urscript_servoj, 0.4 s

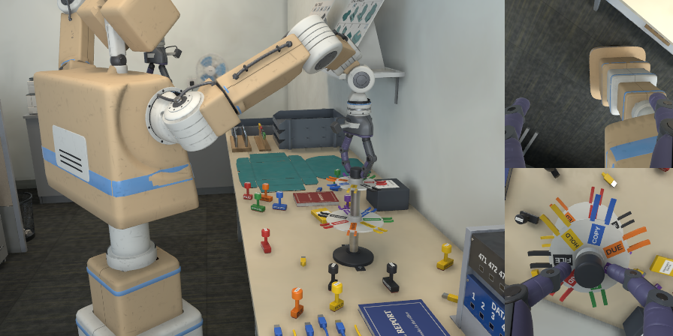R joints 125 23 -138 71 -68 40 53, 485 -336 252, 1 1 -100, 19 98 1, 38, tips 0 -27 146, 0 27 147. L joints 164 33 -118 121 -76 59 -100, 266 249 412, 0 0 -100, 0 -100 0, 126, tips 0 75 146, 0 -74 147. Torso joints 490. Base. Camera -501 -1069 635, 62 72 -29, 75 -66 -3
servoj([2.1849, 0.4033, -2.4110, 1.2311, -1.1897, 0.6940, 0.9213]) # right
rq_move(178) # right
set_thumb([0.000, -0.027, 0.146]) # right
set_index([0.000, 0.027, 0.147]) # right
servoj([2.8688, 0.5766, -2.0519, 2.1070, -1.3203, 1.0274, -1.7438]) # left
rq_move(0) # left
set_thumb([0.000, 0.075, 0.146]) # left
set_index([0.000, -0.074, 0.147]) # left
set_torso([0.490])
set_base([0.000, 0.000, 0.0000])

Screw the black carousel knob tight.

servoj([2.1776, 0.4064, -2.3977, 1.2293, -1.1999, 0.6820, 0.0631]) # right
rq_move(177) # right
set_index([0.000, 0.028, 0.147]) # right
servoj([2.8664, 0.5783, -2.0510, 2.1103, -1.3180, 1.0246, -1.7400]) # left
set_torso([0.491])
set_base([0.000, 0.000, -0.0005])
